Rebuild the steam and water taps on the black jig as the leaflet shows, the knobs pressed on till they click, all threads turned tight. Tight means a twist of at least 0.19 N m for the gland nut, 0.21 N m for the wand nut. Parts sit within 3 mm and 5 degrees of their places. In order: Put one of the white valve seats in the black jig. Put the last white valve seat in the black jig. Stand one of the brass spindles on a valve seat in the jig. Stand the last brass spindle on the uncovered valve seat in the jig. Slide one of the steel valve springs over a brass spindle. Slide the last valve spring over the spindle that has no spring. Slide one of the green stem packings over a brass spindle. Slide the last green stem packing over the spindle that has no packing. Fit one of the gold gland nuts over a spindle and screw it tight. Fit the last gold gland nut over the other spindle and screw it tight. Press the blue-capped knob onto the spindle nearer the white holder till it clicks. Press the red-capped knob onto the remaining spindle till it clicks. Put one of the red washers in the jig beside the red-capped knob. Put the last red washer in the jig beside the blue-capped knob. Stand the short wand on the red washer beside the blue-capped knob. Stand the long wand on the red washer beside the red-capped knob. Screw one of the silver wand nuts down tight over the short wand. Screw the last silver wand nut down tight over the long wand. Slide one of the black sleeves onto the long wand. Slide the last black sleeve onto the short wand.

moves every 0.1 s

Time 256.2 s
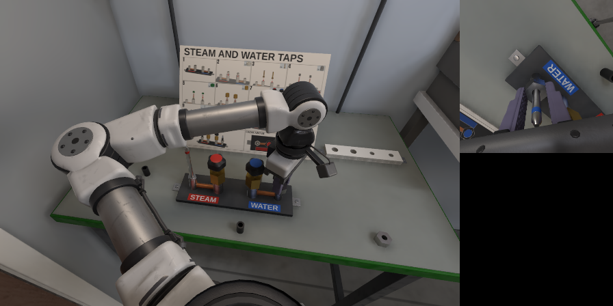C545 R531618331500600499427499431028e442571314 E508546

R500500500500556500500
R500500500500557500500e500505501
R500500500500557500500e499496499
R500500500500556500500
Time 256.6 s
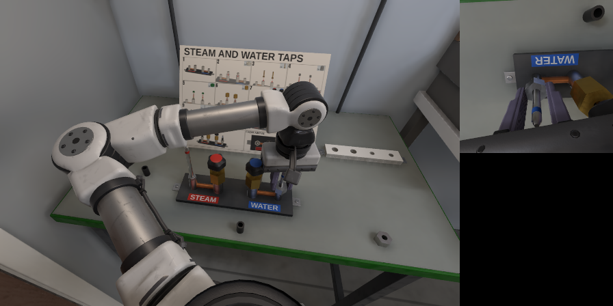C545 R531618331499600499400500507028e442571314 E508546

R500500500500553500500
R500500500500545500500
R500500500500536500500
R499500499500528500500
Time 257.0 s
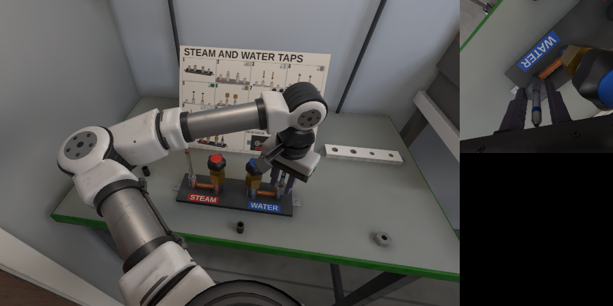C545 R531618331500600500425500566028e443575315 E508546

R499500499500523500500
R499500500500518500500
R500500500500512500500
R500500500500507500500
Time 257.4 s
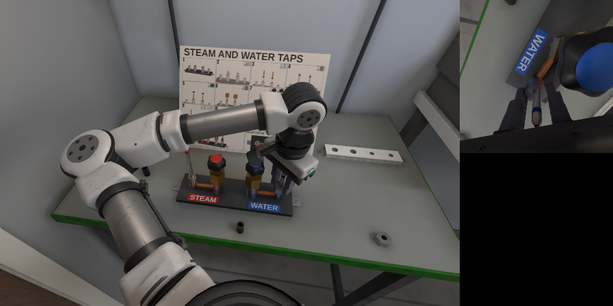C545 R530618331500600500443500582028e443577315 E508546

hold
hold
R500500500500501500510
hold
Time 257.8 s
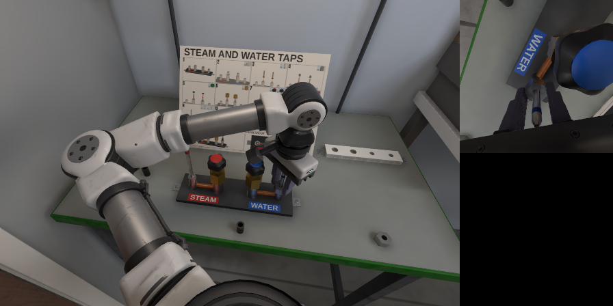C545 R530618331500600500445500584028e443577315 E508546

hold
hold
R500500500500492500500
R500500500500472500500e496475494
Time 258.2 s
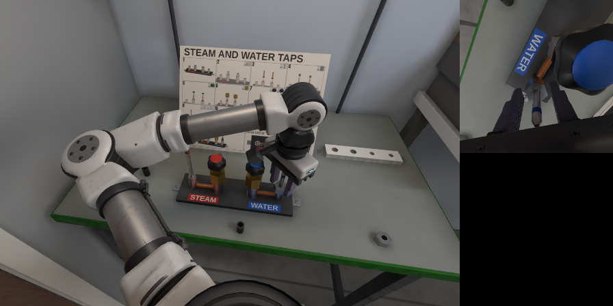C545 R531618331500600500442500582038e443577315 E508546

R500500500500455500500e496466492
R499499500500448500500
R500500500500447500500
R500500500500446500500
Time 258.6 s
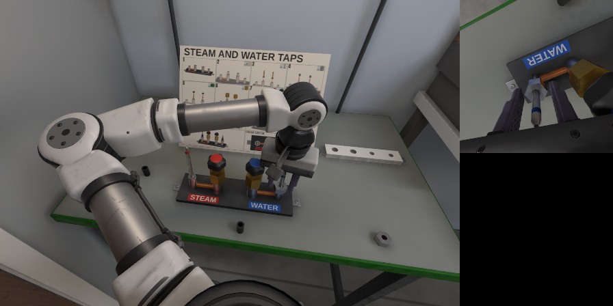C545 R530618331499600500403500524038e442565313 E508546

R500500500500446500500
R500500500500447500500
R500500500500447499500e500490496
R500500500500447499500
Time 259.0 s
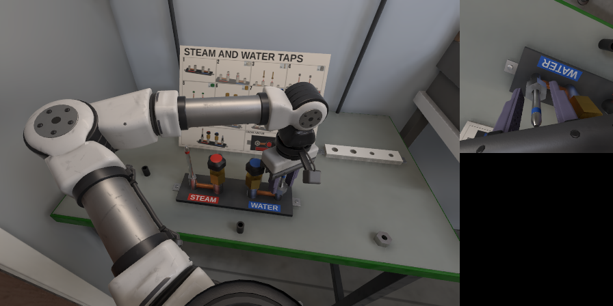C545 R530618331499600500415499448038e442559311 E508546

R500500500500447500500
R500500500500447500500
R500500500500447500500e501485495
R500500500500447500500e501490497
